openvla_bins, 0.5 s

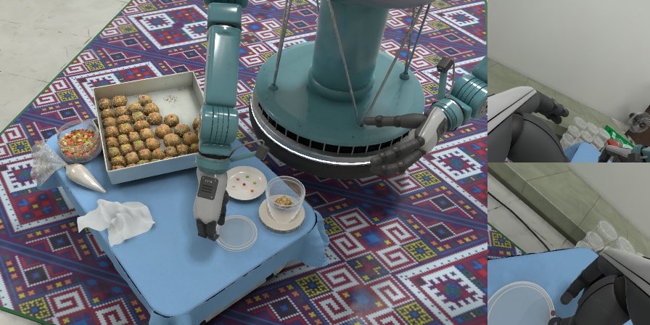R -54 134 1003, 7 63 78, -34 75 -57, 12, tips 15 26 125, 16 62 126, 7 43 74. L 240 -39 915, -96 13 23, 8 -69 72, 96, tips 15 12 123, 21 -106 124, 4 -106 125. Camera 851, 2 -70 -72

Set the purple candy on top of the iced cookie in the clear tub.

127 128 127 138 166 157 12 128 130 128 128 127 128 128 129 128 123 179 166 124 163 112 255 128 128 128 128 128 128 128 128 128
